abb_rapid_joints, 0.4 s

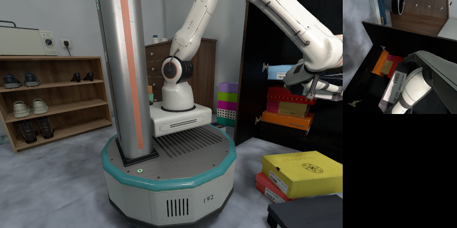R joints 60 24 113 47 89 126, 539 -325 488, 87 -14 -47, 15 99 -1, 136, tips 22 -27 169, 30 158 171, 6 157 175, -17 162 165, -40 145 147. Torso joints 6. Base. Camera -289 -635 614, 42 86 -31, 89 -45 -4
MoveAbsJ [59.9,23.6,113.0,46.9,89.4,126.1], vmax, fine, tool0;
g_MoveTo 136.3;
Set_thumb [22.4,-27.4,168.9];
Set_index [30.1,158.0,171.5];
Set_middle [6.3,157.1,174.7];
Set_ring [-17.5,162.2,164.7];
Set_little [-39.8,145.2,146.8];
Set_torso [6.4];
Set_base [0.0,0.0,0.0];

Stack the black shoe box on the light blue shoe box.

MoveAbsJ [59.2,19.2,113.6,41.9,94.7,126.3], vmax, fine, tool0;
Set_thumb [15.5,-1.7,173.9];
Set_index [30.0,132.5,178.3];
Set_middle [5.5,138.6,176.9];
Set_ring [-17.0,157.0,166.4];
Set_little [-38.9,143.9,147.4];
